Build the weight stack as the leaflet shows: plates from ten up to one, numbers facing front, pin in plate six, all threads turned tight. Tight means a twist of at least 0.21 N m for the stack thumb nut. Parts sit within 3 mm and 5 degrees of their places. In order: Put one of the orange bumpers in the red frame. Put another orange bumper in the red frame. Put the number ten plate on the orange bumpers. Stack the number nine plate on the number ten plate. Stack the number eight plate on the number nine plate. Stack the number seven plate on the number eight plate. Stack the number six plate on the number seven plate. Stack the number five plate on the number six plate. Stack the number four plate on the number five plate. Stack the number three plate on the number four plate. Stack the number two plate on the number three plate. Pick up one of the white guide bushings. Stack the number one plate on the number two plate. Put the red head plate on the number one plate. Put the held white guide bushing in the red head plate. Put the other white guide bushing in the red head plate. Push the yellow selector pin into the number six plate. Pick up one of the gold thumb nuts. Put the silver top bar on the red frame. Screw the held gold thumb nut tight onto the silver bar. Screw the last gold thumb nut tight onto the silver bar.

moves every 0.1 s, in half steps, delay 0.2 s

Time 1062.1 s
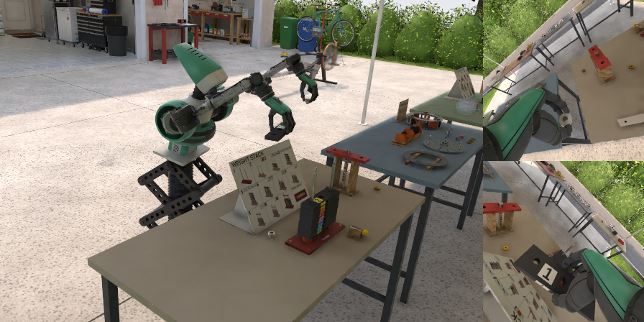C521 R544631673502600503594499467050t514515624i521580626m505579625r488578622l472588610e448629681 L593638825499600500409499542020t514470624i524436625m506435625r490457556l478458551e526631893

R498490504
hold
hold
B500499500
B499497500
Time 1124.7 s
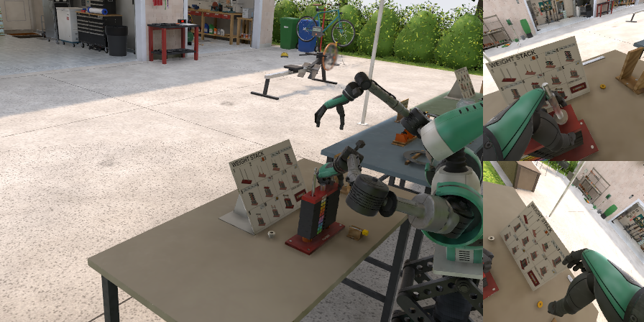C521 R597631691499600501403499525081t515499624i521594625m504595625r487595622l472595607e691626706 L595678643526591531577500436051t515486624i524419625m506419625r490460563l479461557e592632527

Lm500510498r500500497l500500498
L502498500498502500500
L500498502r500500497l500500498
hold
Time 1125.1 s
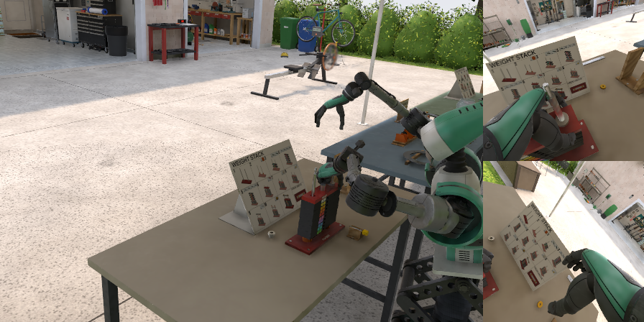C521 R597631691499600501403499525081t515499624i521594625m504595625r487595622l472595607e691626706 L595678643526591531577500436051t515486624i524421625m506421625r491460560l479460554e592632527

L498498502
L498498502t501478496r499499498l500499498
L498498502
L498498502
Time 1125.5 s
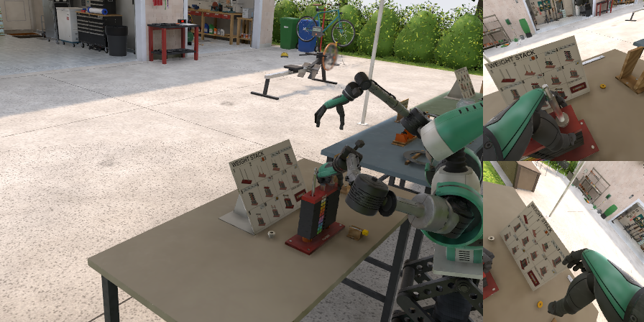C521 R597631691499600501403499525081t515499624i521594625m504595625r487595622l472595607e691626706 L594678644526592530577499436051t515487625i524421625m506421625r491460558l479460553e592632528

L498498504i500510499r500498499l500499499
hold
hold
hold
hold
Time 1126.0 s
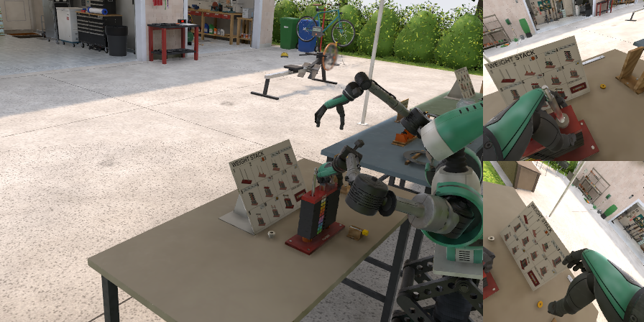C521 R597631691499600501403499525081t515499624i521594625m504595625r487595622l472595607e691626706 L594678644526592530577499436051t515488624i524422625m506422625r490458556l478459551e592632528

L500496500t501487499i500505500m500504500
L502496498t500499500i500501500m500501500
L504494498t500501500i500499500m500499500
L504492498t500502500i500499500m500499500
Lt500502500i500498500m500498500
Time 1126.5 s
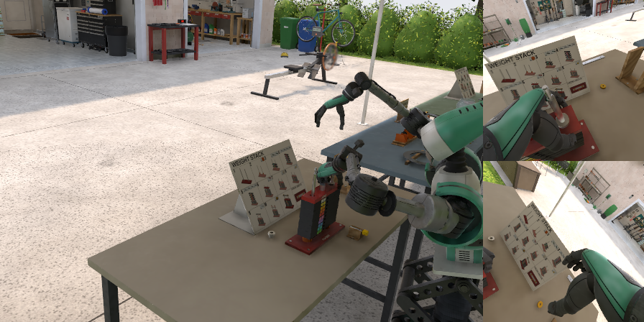C521 R597631691499600501403499525081t515499624i521594625m504595625r487595622l472595607e691626706 L594677644526592530577499436052t515488625i524421626m506421625r490457556l478458551e592632528

Lt500503500i500498500m500498500
Lt500506500i500492500m500492500r500501502l500501501
L500500500r500502506l501502505
Lt500503500r500501505l500501504
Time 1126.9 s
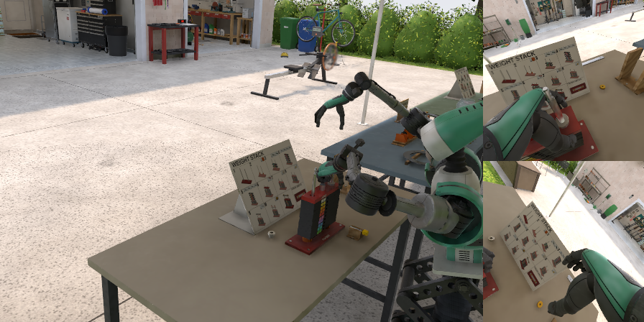C521 R597631691499600501403499525081t515499624i521594625m504595625r487595622l472595607e691626706 L595676644526592530576499436058t515491625i524418626m506418625r490457556l478458551e592631528

Lr500501503l501502504
Rt500499500i500502500r500498500 Li499500500r500500502l500501504
Rt500495500i501505500m501503500r500483498l501492502 Lr500500502l501501504
Rt500492499i502509499m502507500r501455480l503468501 Lr500500502l500499503
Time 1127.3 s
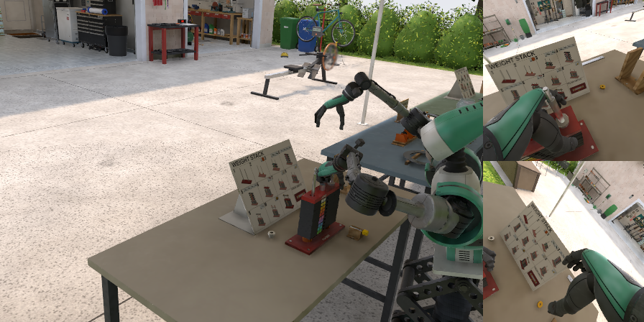C521 R597631691499600501403499525081t515499624i521594625m504595625r487595622l472595607e691626706 L595676644527592530576499436069t515495625i524411626m507411625r490459561l478460555e592631528

Rt500491499i502509499m502510500r502448456l507446480 Lr500500502l501500502
Rt500493499i502506499m502509500r502465450l506453457 Lr500500502l500500501
Rm501505500r501488467l503477453 Lr500500502
Rr501499488l500497471 Lr500500502
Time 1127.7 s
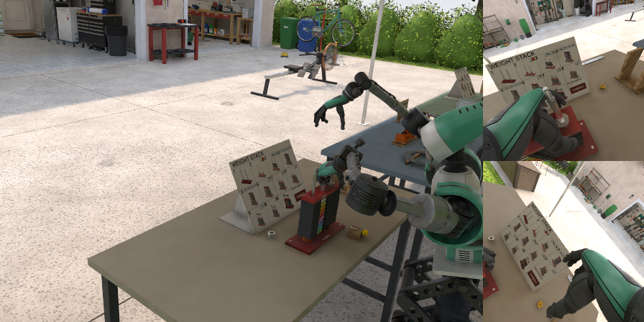C521 R597631691499600501403499525096t515490624i523605624m506603625r489544592l477550600e691626706 L595676644527592530576499436069t515495625i523411626m507411625r490459564l479461559e592631528

Rr501500498
R500502500t500502501i500493501m500497500r500500496l501500497 L500496500r500501501
R502514504500502500500t500508501i500487501m500492500 L500482498
R503532512500506500500t500511501i500485501m500488500 L498464498
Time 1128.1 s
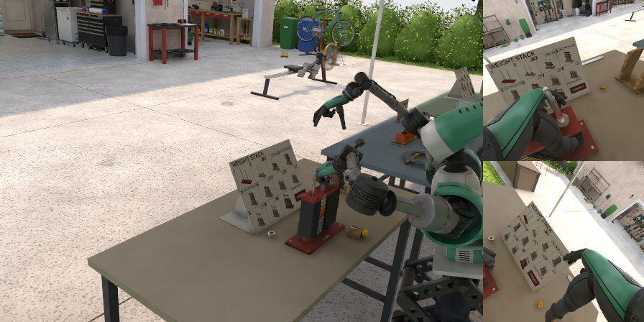C521 R597631691499600501403499525096t515488623i524605624m506606625r490540570l478539561e691626706 L595676644527592530576499436069t515495625i523411626m507411625r490459566l478461560e592631528

R506560523500510500500t500514501i500487500m500488500 L490436495e508478497
R508586531500514500500i500487500m500488500 L480414493500502500500e511472489
R509608537500516500500i500490500m500488500 L459398481500506500500e511476487
R509616539500518500500t500503498i500495500m500488500 L440398472500510500500e507490482
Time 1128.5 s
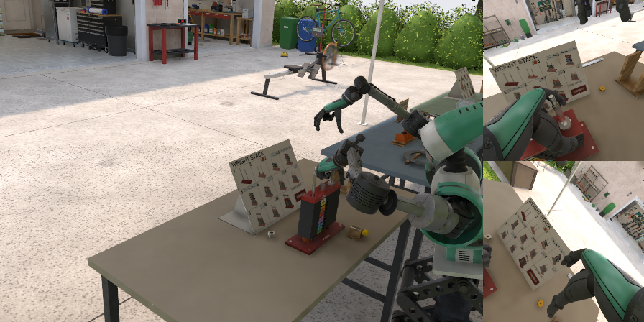C521 R597640695499600501404499529074t515501626i524588625m506593625r490540567l479539559e695631708 L593667643526592530576499436069t515495625i523411626m507411625r490460566l478461560e593628527

R511624541500520500500t500507499i500497500m500495500 L417414460500514500500e503502482
R509624541500520500500t500506500i500499500 L401432453500516500500e499512486
R509620543500518500500t500507500i500495500m500496499r500501499l500500499 L389450448502518500500e497514492
R509624543500518500500t500501500i500499500m500497500l500501500 L388470446500518500500
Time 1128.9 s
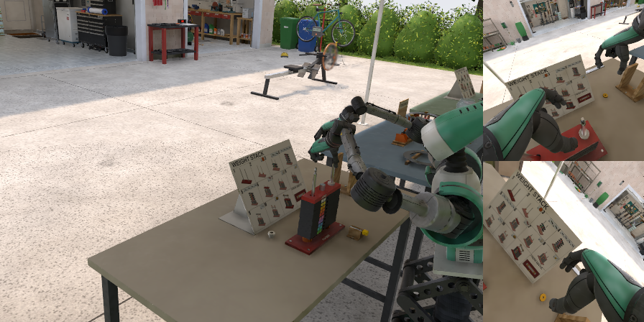C521 R599661702500600501408499540059t515506624i524580625m506581625r490540567l479539559e701638711 L583650638528592529572499431069t515495625i523411626m507411625r490460566l478461560e594627524

R511624543500520500500t500502500i500499500m500499500 L384490446500518500500
R509620541500520500500t501513499i499496499m500495499r500500498l500500499e518528503 L388512446500518500500
R509612539500518500500t500502500i500501500m501500500r500500501l500500501e508518501 L397546451500516500500
R508598533500516502500t500501500i500502500m500501500r500500501e504518500 L417578460500514502500
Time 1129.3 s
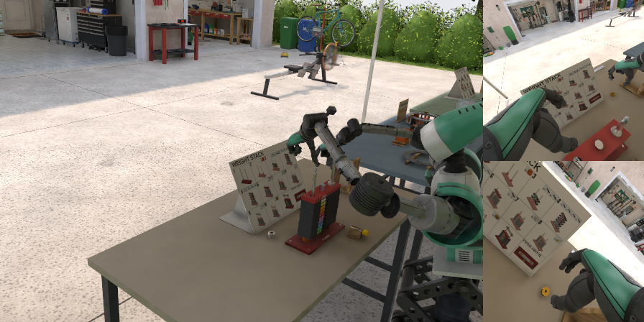C521 R601686710500600501415499552052t515511624i524578625m506579625r490540566l479539559e706646712 L560643627532591525563499423069t515495625i523411626m507411625r490460566l478461560e593630525

R506574525500512502500m500503501r500500501 L444606474500510502500
R507552517500508500500t500498500 L467624484
R501520508 L486626493500502500500
L496630496e500550478
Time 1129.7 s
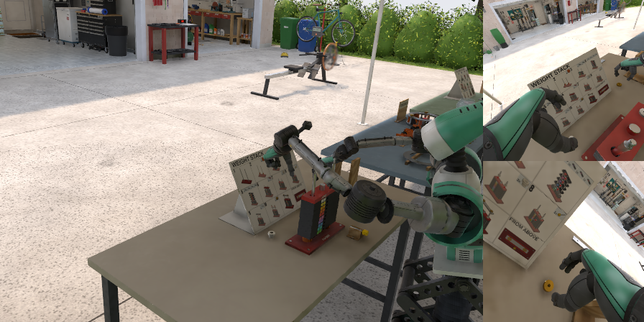C521 R602707718499600500421499562049t515515624i524579625m506580625r490540566l478539560e707651712 L542661618535591522555499416069t515495625i523411626m507411625r490460566l478461560e590641525

R500498500 L502630500e501546482
L502628498e501546486
L500618500e503546492
L500606500e502542498
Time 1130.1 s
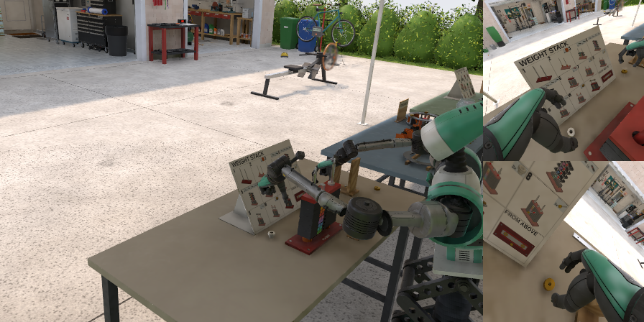C521 R603709718499600500422499563050t515514624i524579625m506580626r490540566l478539560e707651712 L541684617535591521554499416069t515495625i523411626m507411625r490460566l478461560e590649523

L500576500
L502552500
L500524500
hold
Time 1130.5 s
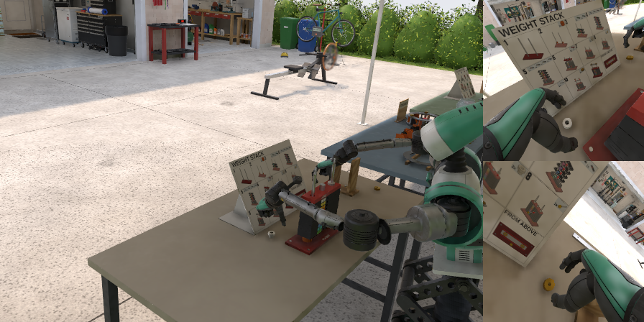C521 R603709718499600500422499563050t515514624i524579625m506580626r490540566l478539560e707651712 L541707617535591521554499416069t515495625i523411626m507411625r490460566l478461560e590658522

hold
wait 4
Lt500495500i500505500m500506500
Lt500489500i500510500m500511500
Lt500489500i500511500m500512500
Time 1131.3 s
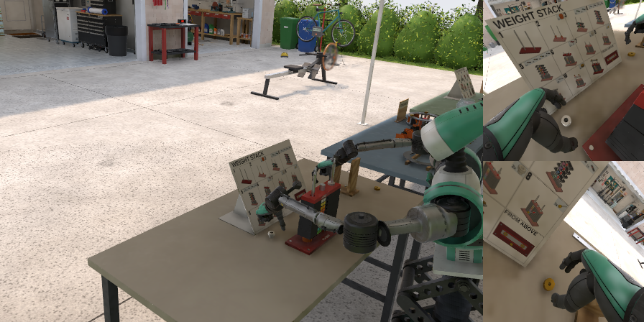C521 R603709718499600500422499563050t515514624i524579625m506580626r490540566l478539560e707651712 L541709617535591521554499416069t515495625i523411626m507411625r490460566l478461560e590659522

Lt500490500i500509500m500505500
Lt500497500m500505500
Lt500497500
Li500502500
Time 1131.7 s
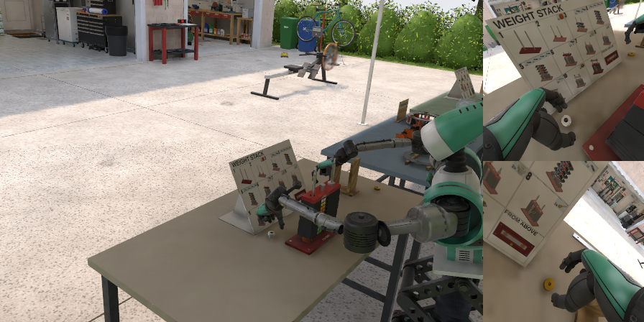C521 R603709718499600500422499563050t515514624i524579625m506580626r490540566l478539560e707651712 L541709617535591521554499416045t515483625i523423626m506422625r490460566l478461560e590659522

Lt501492499i500505499m500505499r500499498l501499498
L498506504t500499500i501500500m499500500r500499500l501500500
L491516509m500499500
L487534517r500500501l500500501
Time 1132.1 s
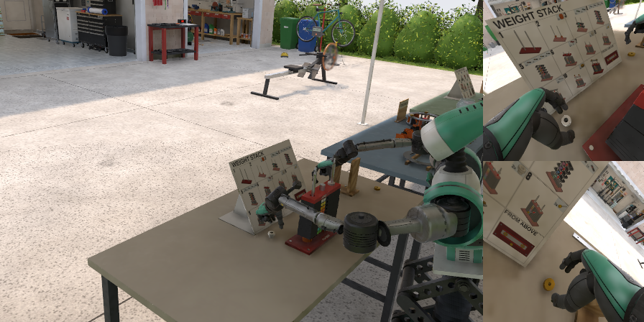C521 R603709718499600500422499563050t515514624i524579625m506580626r490540566l478539560e707651712 L541709617535591521554499416039t515481624i523426625m506426625r490460566l479461559e590659522

L483552519i500499500
L487558517
L491550509
L496532504
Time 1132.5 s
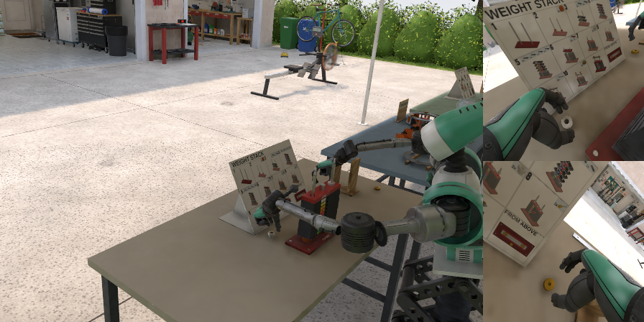C521 R603709718499600500422499563050t515514624i524579625m506580626r490540566l478539560e707651712 L539715620535591521554499416040t515481625i524425626m506425625r490459566l479461559e589662527

L500512500502500502500
L500502500
hold
hold
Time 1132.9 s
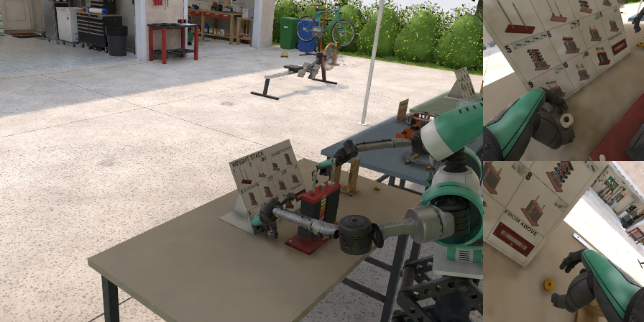C521 R603709718499600500422499563050t515514624i524579625m506580626r490540566l478539560e707651712 L538723622535591521554499416040t515481625i524425625m506425625r490459566l479461559e590666530

Lt500494500i500506500m500506500
Lt500488500i500512500m500511500
Lt500487500i500512500m500512500
Li500509500m500509500
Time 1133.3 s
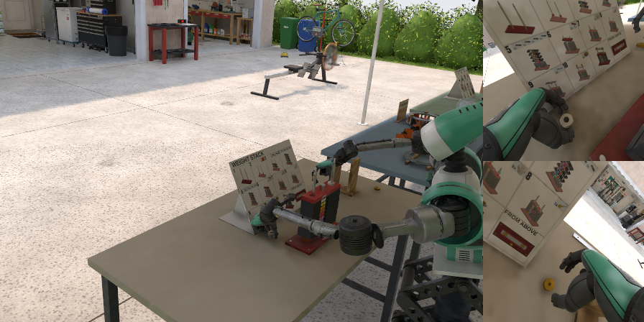C521 R603709718499600500422499563050t515514624i524579625m506580626r490540566l478539560e707651712 L537723622534591522554500416035t515478625i524428626m506428625r490459566l479461559e590666530

Lt500496498i499502499m500501499r500500499
Lt501491497i499503498m500502498r500500497l500500497
Lt501490496i499503498
Lt501489497i499506498m500504498r500500497l501500497
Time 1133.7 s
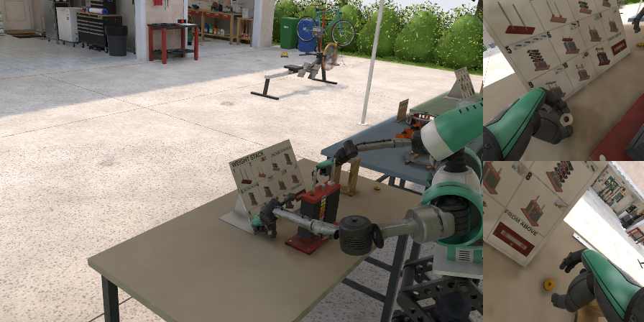C521 R603709718499600500422499563050t515514624i524579625m506580626r490540566l478539560e707651712 L537722622534591522554500416022t515472625i524435626m507435626r490459566l479461559e590666530

Lt501491498m500505499r500500497l501499498
Ll501499498
Lr500500497l500500498
L502492500i499506499r500500497l500500498
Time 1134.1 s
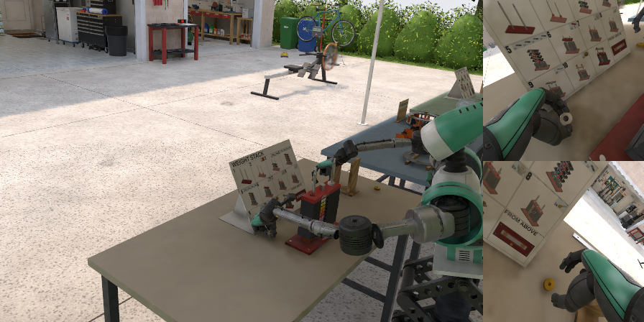C521 R603709718499600500422499563050t515514624i524579625m506580626r490540566l478539560e707651712 L537722622534591522554500416020t515470624i524435625m507435625r490459562l479460556e590666530

L502478500e496482496
L500452500r499499497l500499498
L500428498
L504404500500498500500
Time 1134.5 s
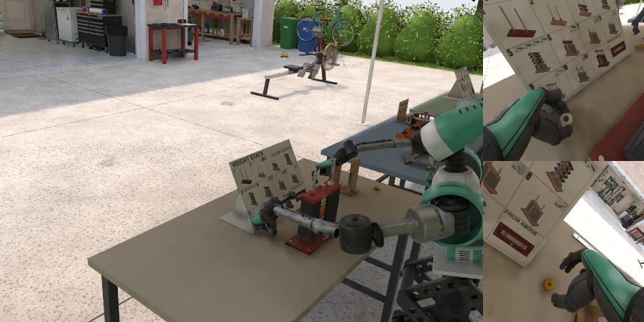C521 R603709718499600500422499563050t515514624i524579625m506580626r490540566l478539560e707651712 L538720622534591522554500416020t515471624i524435625m507436625r491460559l479460553e589665530

L508388499r500499499l500499499
L516378499500496500500e499444482
L524376500500494500500e504440478
L530378498498490500500m499504498r500499499l500500499e506442478
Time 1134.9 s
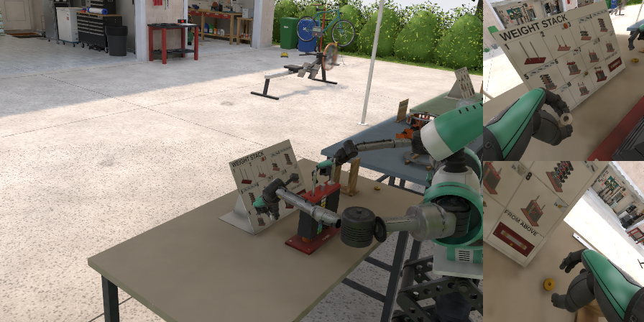C521 R603709718499600500422499563050t515514624i524579625m506580626r490540566l478539560e707651712 L538700622534591523555500417020t515471624i524435625m507436625r490458557l478459552e589657527

L536378497500488498500e510444475
L542382497500486498500
L550384498500486500500
L556388498498484500500
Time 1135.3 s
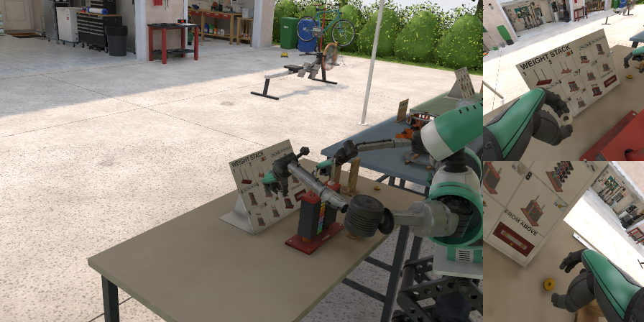C521 R603709718499600500422499563050t515514624i524579625m506580626r490540566l478539560e707651712 L545675621532591525562500421020t515471624i524435625m506436625r490457556l478458551e590645522

L562390496500482500500
L560396496500482500500e519448483
L554408496500482500500
L544426499500486498500
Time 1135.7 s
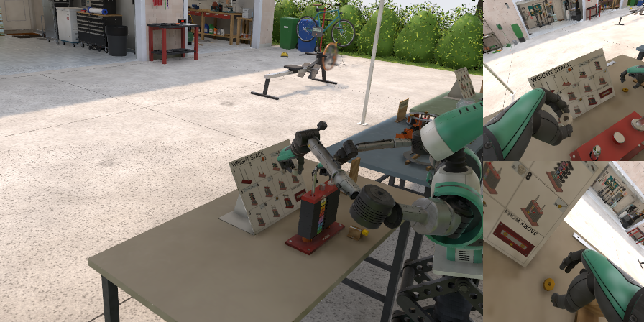C521 R603709718499600500422499563050t515514624i524579625m506580626r490540566l478539560e707651712 L556652621528591529571500429020t515471624i524435625m506436625r490457556l478458551e593636517

L530450500500490498500
L516470499
L508488499
hold
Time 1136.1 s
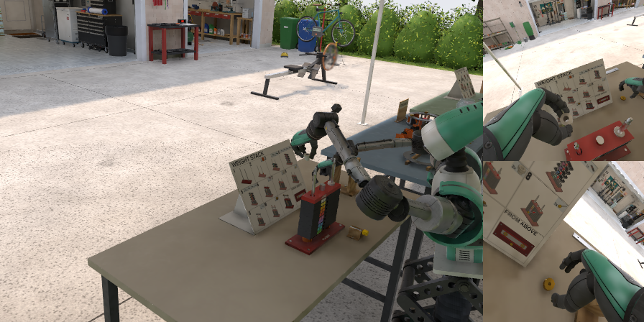C521 R603709718499600500422499563050t515514624i524579625m506580626r490540566l478539560e707651712 L564639621526591531577500436020t515471624i524435625m506436625r490457556l478458551e596628516

hold
L500498500
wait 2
L500500500
hold
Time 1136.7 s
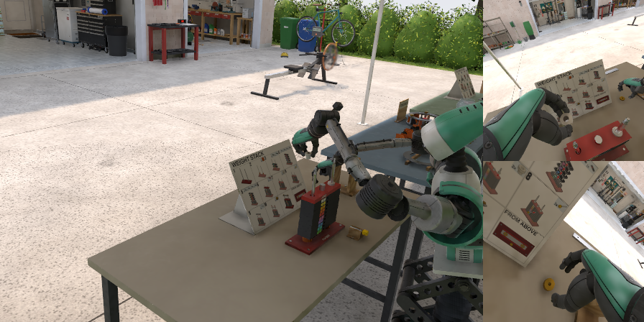C521 R603709718499600500422499563050t515514624i524579625m506580626r490540566l478539560e707651712 L564638621527591531577500436020t515471624i524435625m506436625r490457556l478458551e596627516

hold
L506504494
L515512487
L524518478
L530522474
L528520476
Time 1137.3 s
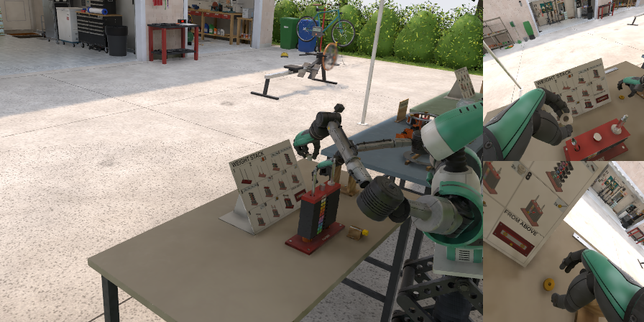C521 R603709718499600500422499563050t515514624i524579625m506580626r490540566l478539560e707651712 L566640619526591531577500436020t515471624i524435625m506436625r490457556l478458551e597628514

L521516481
L511508491
hold
L500500500
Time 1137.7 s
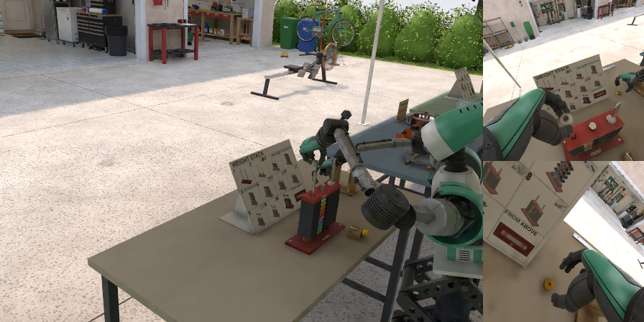C521 R603709718499600500422499563050t515514624i524579625m506580626r490540566l478539560e707651712 L571643615526591532577500436020t515471624i524435625m506436625r490457556l478458551e598631507

hold
hold
L500504498
L500508500
L500510500
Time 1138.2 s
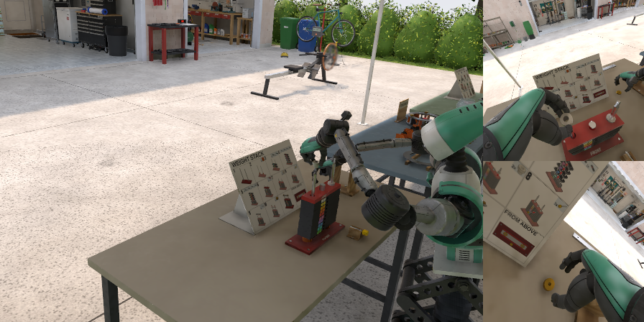C521 R603709718499600500422499563050t515514624i524579625m506580626r490540566l478539560e707651712 L571644615527591531577500436020t515471624i524435625m506436625r490457556l478458551e598631508

L502510500502500500500
L502510498t500490497m500503499
L500510498
L500510500
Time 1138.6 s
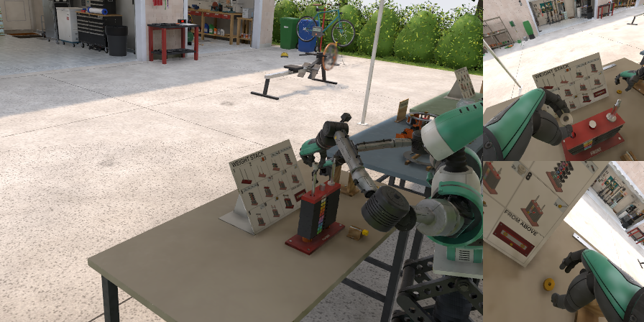C521 R603709718499600500422499563050t515514624i524579625m506580626r490540566l478539560e707651712 L571646615527591532577500436020t515471624i524435625m506436625r490457556l478458551e598632507

L500510500
L500510500
L500510500e504494496
L502510500e504496494
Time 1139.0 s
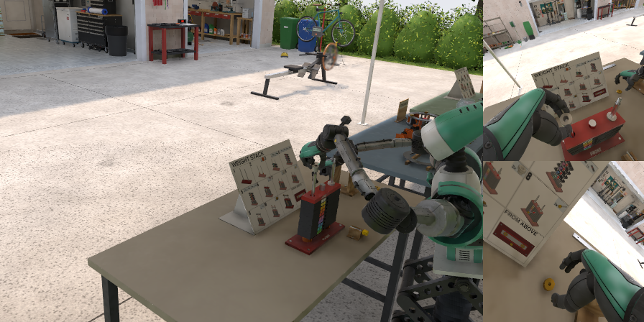C521 R603709718499600500422499563050t515514624i524579625m506580626r490540566l478539560e707651712 L571648615527591532577500436020t514471624i524435625m506436625r490457556l478458551e599633506

L502510498
L502510498
L500510500
hold
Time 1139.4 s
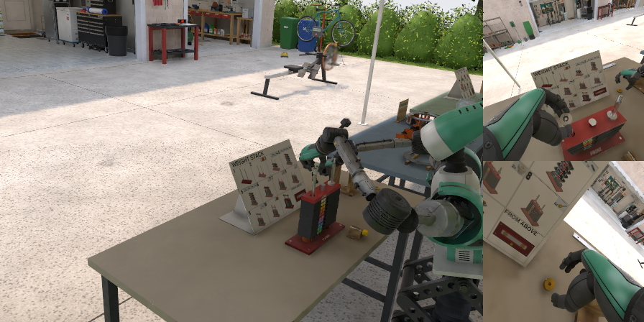C521 R603709718499600500422499563050t515514624i524579625m506580626r490540566l478539560e707652712 L571650615527591532577500436020t514471624i524435625m506436625r490457556l478458551e599633505

Lt502491498
hold
hold
L500510500
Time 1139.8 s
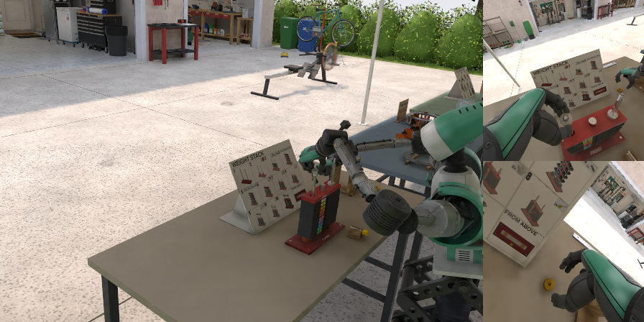C521 R603709718499600500422499563050t515514624i524579625m506580626r490540566l478539560e707652712 L571651615527591532577500436020t514471624i524435625m506436625r490457556l478458551e599633505

L500524500
L500546498
L500560498
L500568500
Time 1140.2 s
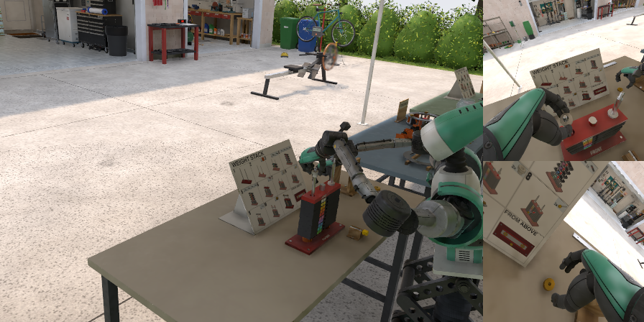C521 R603709718499600500422499563050t515514624i524579625m506580626r490540566l478539560e707652712 L571654615526591532577500436020t515471624i524435625m506436625r490457556l478458551e599634505

L500566500
L500552500
L502534500
L502518500
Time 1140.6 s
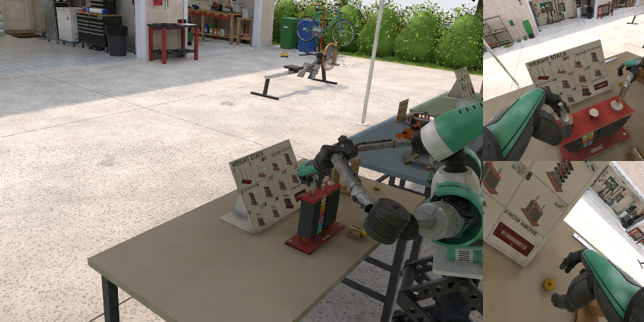C521 R603709718499600500422499563050t515514624i524579625m506580626r490540566l478539560e707652712 L571666615527591532577500436020t515471624i524435625m506436625r490457556l478458551e599639503

hold
hold
hold
L500500500
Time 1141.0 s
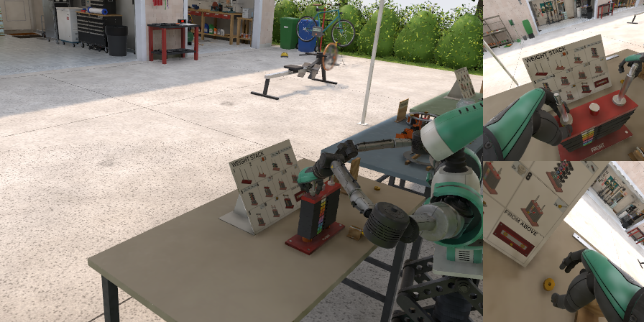C521 R603709718499600500422499563050t515514624i524579625m506580626r490540566l478539560e707652712 L571671615527591532577500436020t515471624i524435625m506436625r490457556l478458551e599641502

L500504500
L500508500500500498500
L500510500
hold
L500502500
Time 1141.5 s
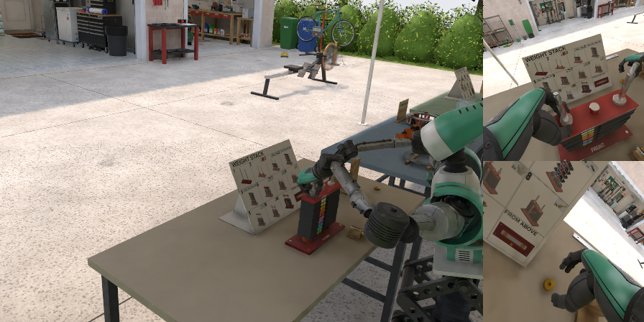C521 R603709718499600500422499563050t515514624i524579625m506580626r490540566l478539560e707652712 L571672615527591532577500436020t515471624i524435625m506436625r490457556l478458551e599641502

hold
hold
Lt500495499i500503499m500501500
L500498500t500499500i500500501m500500501
Lt500501500i500499500m500499500
